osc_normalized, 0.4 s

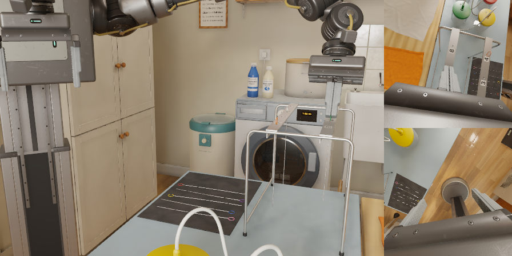R 456 35 1178, 0 0 -100, 0 -100 0, 110. L 583 596 1101, 35 -36 -87, -71 -70 1, 0. Camera 1192 27 1263, -90 37 -24, 38 92 -1

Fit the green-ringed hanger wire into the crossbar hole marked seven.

[0.000, 0.000, 0.000, 0.000, 0.000, 0.000, -1.00, -0.003, -0.003, -0.014, -0.003, 0.003, -0.003, 0.59]
